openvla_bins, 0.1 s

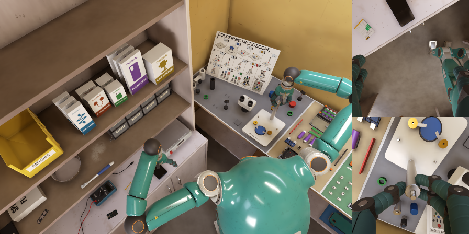R 570 -76 1385, 8 54 84, -97 -15 19, 10, tips 0 -13 145, 12 15 146, -12 14 146. L -74 250 1216, 9 54 83, 98 -21 3, 126, tips 0 75 145, 12 -74 147, -12 -74 147. Base. Camera 1350, -9 -54 -84

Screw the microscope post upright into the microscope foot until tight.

128 128 128 128 129 129 1 128 128 128 128 128 128 128 128 128 128 128 128 128 128 128 255 128 128 128 128 128 128 128 128 128 128 128 128
